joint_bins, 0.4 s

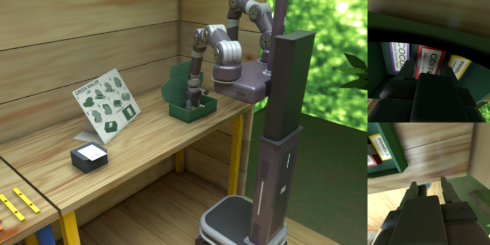R joints 11 40 23 118 -8 -1 -3, 345 -242 142, 0 0 -100, 0 -100 0, 61. L joints -30 72 21 64 0 23 31, 448 -32 23, 0 0 -100, 1 -100 0, 65. Torso joints 852. Base. Camera -742 1306 826, 62 -65 -45, -72 -69 1

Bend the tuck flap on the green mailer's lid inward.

94 132 151 120 157 49 130 131 128 80 133 163 128 136 128 175 128 128 128 128
